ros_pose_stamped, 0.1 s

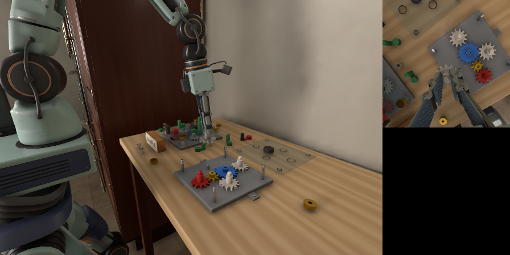R 420 -134 129, 14 -6 -99, -40 -91 0, 17. Base. Camera 61 -583 332, 52 79 -32, 82 -56 -4
pose: {position: {x: 0.4199, y: -0.1344, z: 0.1292}, orientation: {x: 0.975, y: -0.206, z: 0.077, w: 0.014}}
gripper: {position: 0.0167}
base: {forward: 0.0000, left: 0.0000, turn_left: 0.000}

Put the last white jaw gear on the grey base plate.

pose: {position: {x: 0.3990, y: -0.1626, z: 0.1032}, orientation: {x: 0.968, y: -0.235, z: 0.079, w: 0.022}}
gripper: {position: 0.0087}
base: {forward: -0.0001, left: -0.0002, turn_left: 0.000}
